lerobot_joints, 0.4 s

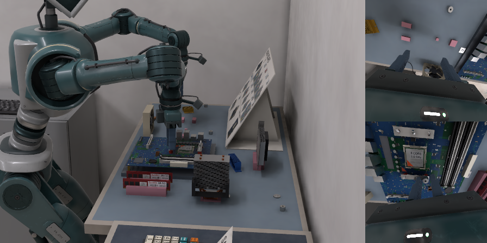R joints 107 34 -118 119 -87 67 -99, 372 -115 63, 0 0 -100, 1 -100 0, 23. L joints 101 45 -102 105 96 -84 42, 453 188 125, 1 1 -100, -29 -96 -1, 80. Torso joints 343. Base. Camera 101 -1721 708, 18 93 -33, 98 -19 0
{"right_j1.pos": 106.6, "right_j2.pos": 33.7, "right_j3.pos": -118.0, "right_j4.pos": 119.0, "right_j5.pos": -86.6, "right_j6.pos": 67.0, "right_j7.pos": -99.2, "right_grip.pos": 21, "left_j1.pos": 101.4, "left_j2.pos": 44.6, "left_j3.pos": -101.9, "left_j4.pos": 104.8, "left_j5.pos": 96.4, "left_j6.pos": -84.4, "left_j7.pos": 42.4, "left_grip.pos": 73, "t1.pos": 343.4, "forward.pos": 0.0, "left.pos": 0.0, "turn_left.pos": 0.0}

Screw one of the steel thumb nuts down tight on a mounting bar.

{"right_j1.pos": 105.8, "right_j2.pos": 33.9, "right_j3.pos": -117.1, "right_j4.pos": 118.9, "right_j5.pos": -86.9, "right_j6.pos": 67.9, "right_j7.pos": -150.9, "right_grip.pos": 21, "left_j1.pos": 101.4, "left_j2.pos": 44.6, "left_j3.pos": -102.0, "left_j4.pos": 104.8, "left_j5.pos": 96.4, "left_j6.pos": -84.3, "left_j7.pos": 42.4, "left_grip.pos": 73, "t1.pos": 343.9, "forward.pos": -0.1, "left.pos": -0.1, "turn_left.pos": 0.0}
